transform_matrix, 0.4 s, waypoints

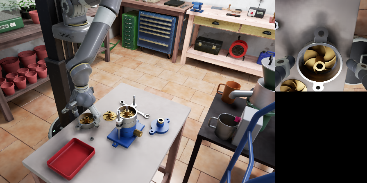R 383 -390 30, 0 0 -100, -100 9 0, 106, tips 0 -66 176, 30 120 161, 0 63 178, -30 122 159. Camera 889 -948 713, -32 75 -58, 90 42 5
matrix: -0.091 -0.996 -0.003 0.383 -0.996 0.091 0.001 -0.390 -0.001 0.003 -1.000 0.030; gripper: 0.106; thumb: 0.000 -0.066 0.176; index: 0.030 0.120 0.161; middle: 0.000 0.063 0.178; ring: -0.030 0.122 0.159

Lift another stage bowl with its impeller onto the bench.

matrix: -0.091 -0.996 -0.003 0.406 -0.996 0.091 0.001 -0.387 -0.001 0.003 -1.000 0.128; gripper: 0.105; index: 0.030 0.125 0.157; ring: -0.030 0.125 0.157
